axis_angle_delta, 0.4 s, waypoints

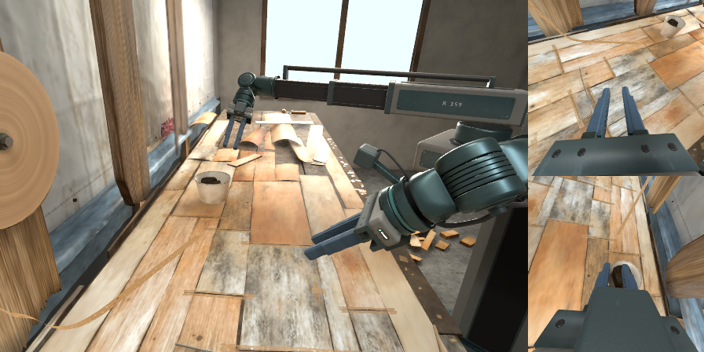R 485 -729 184, 63 38 -68, 64 -75 17, 22. L 725 -210 185, 14 -72 -68, -93 -34 17, 22. Camera 1085 32 467, -65 -66 -37, -72 69 4

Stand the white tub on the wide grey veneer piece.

right position: 0.5 0.4 -8.6; rotation: -0.63 0.76 -0.14 3.6
left position: 0.0 0.0 -7.1; rotation: -0.99 -0.15 0.02 1.1
